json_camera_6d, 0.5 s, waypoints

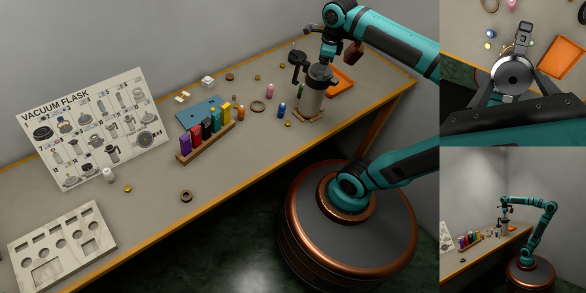R 372 -286 1188, 0 59 81, 29 -77 57, 84. Camera 1017, 1 -60 -80
{"arm": {"position": [0.372, -0.286, 1.188], "rotation": [-0.958, -0.233, 0.167, 0.287, -0.772, 0.567], "gripper": 0.084}}

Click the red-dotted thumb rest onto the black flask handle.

{"arm": {"position": [0.365, -0.297, 1.174], "rotation": [-0.962, -0.227, 0.152, 0.273, -0.774, 0.572], "gripper": 0.084}}
